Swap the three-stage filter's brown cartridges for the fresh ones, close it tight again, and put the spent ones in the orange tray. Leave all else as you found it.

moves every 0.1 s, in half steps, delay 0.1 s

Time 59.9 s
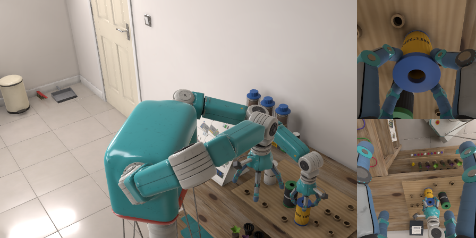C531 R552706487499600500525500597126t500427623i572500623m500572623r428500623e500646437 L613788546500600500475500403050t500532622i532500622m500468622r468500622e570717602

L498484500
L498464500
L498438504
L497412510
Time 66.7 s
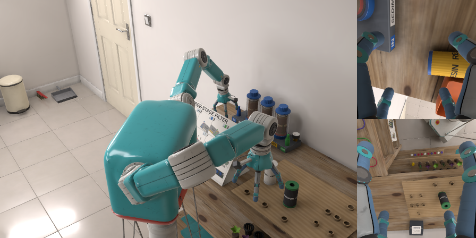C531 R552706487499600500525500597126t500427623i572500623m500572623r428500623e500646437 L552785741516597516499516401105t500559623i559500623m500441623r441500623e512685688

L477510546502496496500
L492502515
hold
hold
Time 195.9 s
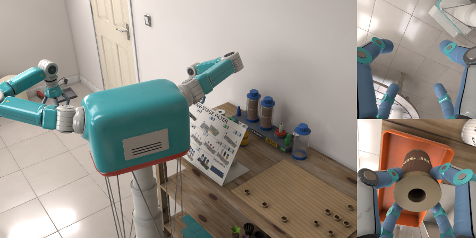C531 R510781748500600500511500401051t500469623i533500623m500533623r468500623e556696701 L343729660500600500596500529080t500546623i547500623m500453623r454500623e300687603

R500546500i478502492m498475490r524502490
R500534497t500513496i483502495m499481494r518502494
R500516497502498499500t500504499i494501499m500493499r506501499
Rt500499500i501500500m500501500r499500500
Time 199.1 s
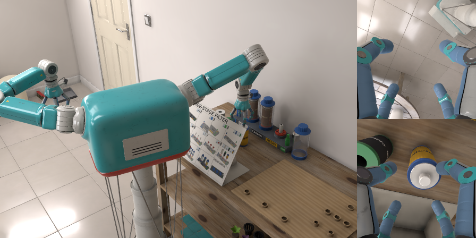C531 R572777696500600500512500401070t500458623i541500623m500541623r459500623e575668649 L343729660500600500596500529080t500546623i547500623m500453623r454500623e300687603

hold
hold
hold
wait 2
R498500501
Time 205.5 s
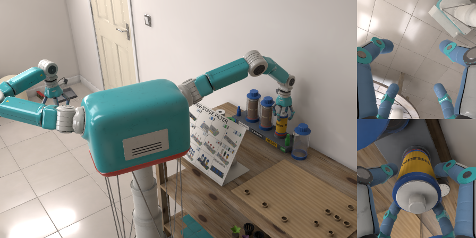C531 R625775699500600500580500440067t500460622i539500623m500540623r460500623e577680663 L343729660500600500596500529080t500546623i547500623m500453623r454500623e300687603

R499460498m500499500
R501450494500502500500t500503500i497500501m500497500r503500500
R510452477500514500500t500507499i490500498m500490498r510500498
R520456457500526500500t500502500i498500500m500498500r502500500
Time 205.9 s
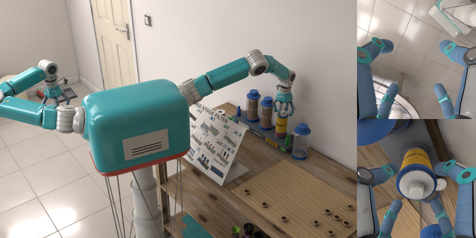C531 R625766699500600500579500439062t500462623i538500623m500538623r462500623e578677656 L343729660500600500596500529080t500546623i547500623m500453623r454500623e300687603

R530464440501530502500
R535470428501530502500
R541476421500532500500
R539480420500532500500
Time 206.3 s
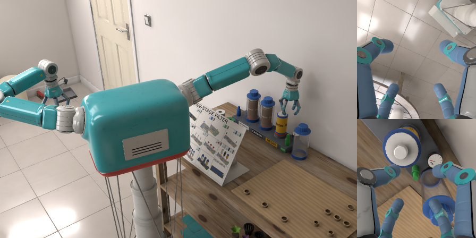C531 R632759685500600500563500422059t500464623i536500623m500536623r464500623e577673649 L343729660500600500596500529080t500546623i547500623m500453623r454500623e300687603

R538484421500530500500
R536488425500530500500
R531492439500532500500
R523496457500528500500
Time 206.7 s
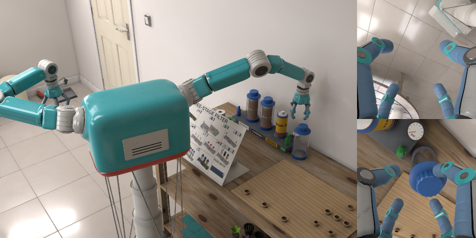C531 R640756668500600500542500409060t500463623i537500623m500536623r464500623e578674645 L343729660500600500596500529080t500546623i547500623m500453623r454500623e300687603

R511498479500516500500
R502498493500506500500
hold
hold
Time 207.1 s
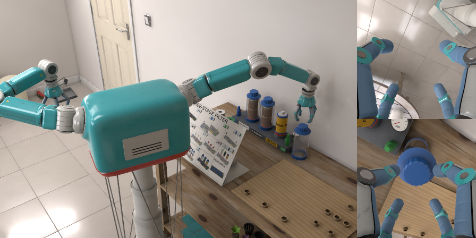C531 R642756664500600501532501405060t500463623i537500623m500536623r464500623e578675644 L343729660500600500596500529080t500546623i547500623m500453623r454500623e300687603

R502508499
R500518500e503512498
R500522500e509528468
R499524496e514540452
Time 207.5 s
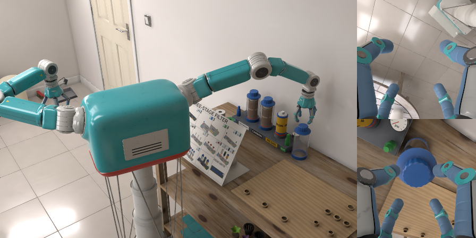C531 R642759664500600500533500405060t500463623i537500623m500536623r464500623e579678642 L343729660500600500596500529080t500546623i547500623m500453623r454500623e300687603

R501526494e509538463
R500530497497500500500e506540475
R500534500t500503500i497500500m500497500r503500500e505546476
R498530501t500505500i495500500m500495500r506500500e503540480
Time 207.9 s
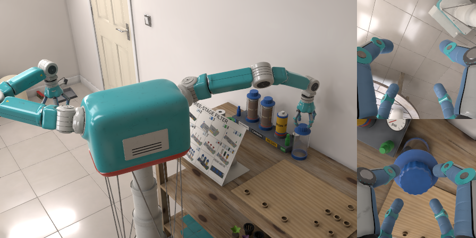C531 R642765664500600500533500405059t500464623i537500623m500536623r464500623e581687635 L343729660500600500596500529080t500546623i547500623m500453623r454500623e300687603

R499520498t500505500i495500500m500495500e503530488
R499508498t500505500i494500500m500495500r506500500
Rt500505500i494500500m500495500r505500500
R500498500500500500500t500504499i494500499m500494499r506500499
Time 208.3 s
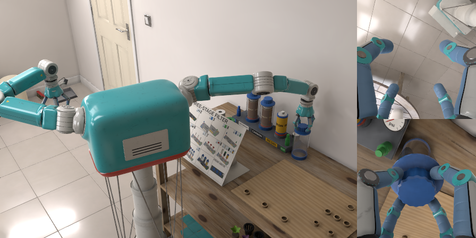C531 R642769664500600500533500405048t500470623i531500623m500531623r470500623e581691633 L343729660500600500596500529080t500546623i547500623m500453623r454500623e300687603

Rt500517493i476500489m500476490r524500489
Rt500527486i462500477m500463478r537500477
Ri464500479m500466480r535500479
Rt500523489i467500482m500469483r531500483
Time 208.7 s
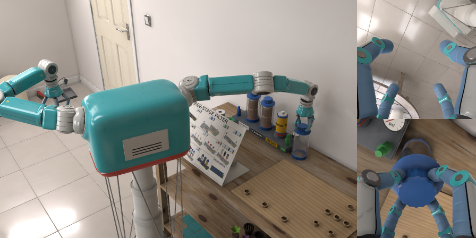C531 R642770664500600500533500405041t500473622i528500622m500527622r474500622e581691633 L343728660500600500596500529080t500546623i547500623m500453623r454500623e300687603

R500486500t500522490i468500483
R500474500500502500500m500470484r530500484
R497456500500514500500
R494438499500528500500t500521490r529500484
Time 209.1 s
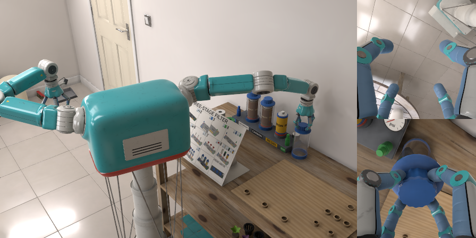C531 R642766664500600500531500405041t500473622i528500622m500527622r474500622e581688633 L343729660500600500596500529080t500546623i547500623m500453623r454500623e300687603

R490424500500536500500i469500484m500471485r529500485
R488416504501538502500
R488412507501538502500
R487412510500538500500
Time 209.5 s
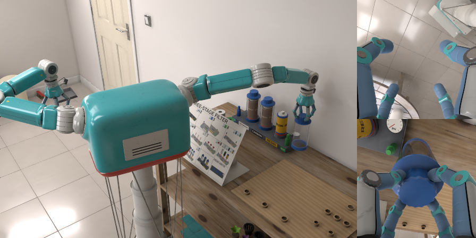C531 R640750665500600500504500400041t500473622i528500622m500527622r474500622e578677631 L343729660500600500596500529080t500546623i547500623m500453623r454500623e300687603

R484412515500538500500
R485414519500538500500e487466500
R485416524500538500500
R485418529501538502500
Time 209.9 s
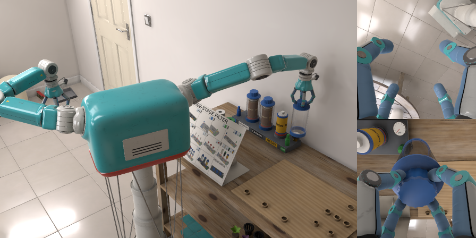C531 R637731668500600500475500403041t500473622i528500622m500527622r474500622e575669631 L343728660500600500596500529080t500546623i547500623m500453623r454500623e300687603

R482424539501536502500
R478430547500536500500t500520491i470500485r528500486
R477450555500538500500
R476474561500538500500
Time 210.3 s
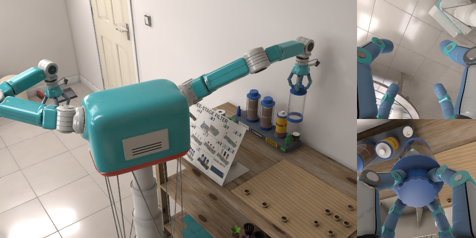C531 R633716677500600500449500414041t500473622i528500622m500527622r474500622e573663637 L343729660500600500596500529080t500546623i547500623m500453623r454500623e300687603

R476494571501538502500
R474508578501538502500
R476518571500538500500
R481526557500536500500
